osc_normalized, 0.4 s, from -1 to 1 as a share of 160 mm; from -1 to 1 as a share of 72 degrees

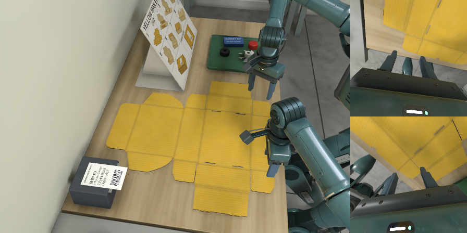R 377 -54 113, -1 2 -100, 86 -51 -2, 60. L 352 256 134, 0 -9 -100, 8 -99 9, 60. Base. Camera 504 871 909, 12 -69 -72, -99 -17 0

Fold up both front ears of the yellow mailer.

[-0.092, -0.179, -0.194, 0.021, 0.027, -0.658, -0.09, -0.004, 0.000, -0.274, 0.000, 0.000, 0.000, -0.09, 0.000, 0.000, 0.000]
